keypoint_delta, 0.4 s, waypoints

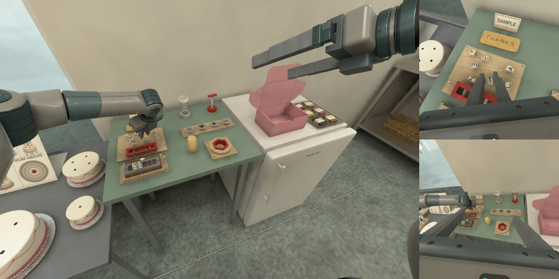R 154 137 392, -59 50 63, 81 36 47, 128. L -310 513 603, -41 85 34, 64 0 77, 23. Base. Camera 569, 0 67 74, 100 0 0

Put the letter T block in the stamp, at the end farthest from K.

R500500500500500500500500500 L498522498503499503502499504 B500500500
